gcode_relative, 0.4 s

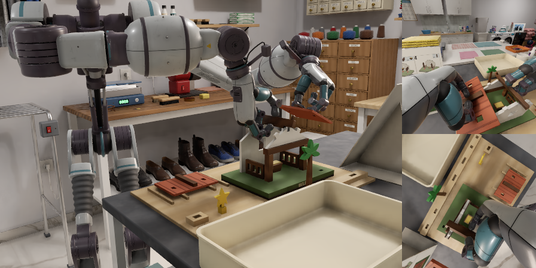R 568 462 165, -25 81 -54, 19 -50 -84, 10, tips 24 36 133, 26 77 135, 9 56 79. L 509 591 168, 18 -47 -86, -93 -37 0, 1, tips 24 -41 134, 27 -71 136, 9 -55 81. Camera 1518 12 396, -94 24 -24, 26 97 -3

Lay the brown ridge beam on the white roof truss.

T1 G91 G1 X0.1 Y0.4 Z-3.4 A0.0 B0.0 C0.0 S0.0
T2 G91 G1 X0.0 Y0.0 Z0.0 A0.0 B0.0 C0.0 S0.3
